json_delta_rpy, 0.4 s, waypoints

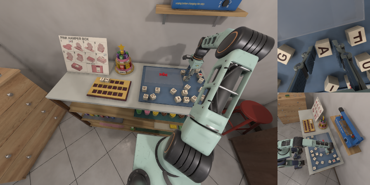R 618 -193 868, 0 0 -100, 100 2 0, 43. Base. Camera -7 144 1431, 59 7 -81, 12 -99 0

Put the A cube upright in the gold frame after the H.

{"arm": {"position": {"x": 0.0, "y": 0.1, "z": -3.8}, "rotation": {"roll": 0.0, "pitch": -0.1, "yaw": 0.0}, "grip": 0.20}, "base": {"forward": -0.1, "left": -0.2, "turn_left": 0.0}}
